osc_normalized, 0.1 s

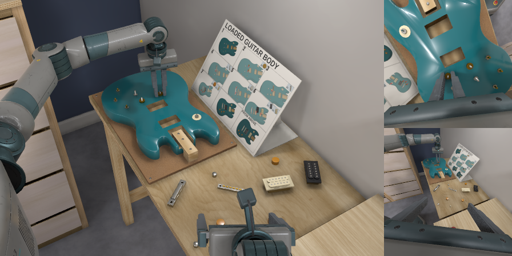R 551 -69 368, 14 73 -67, 98 -21 -3, 128. L 528 714 71, 0 0 -100, -100 1 0, 19. Base. Camera 355 -528 1101, 16 70 -70, 97 -24 -1

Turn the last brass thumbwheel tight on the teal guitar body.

[0.000, 0.000, 0.000, 0.000, 0.000, 0.000, -1.00, 0.000, 0.000, 0.000, 0.000, -0.002, -0.341, 0.77, 0.000, 0.000, 0.000]
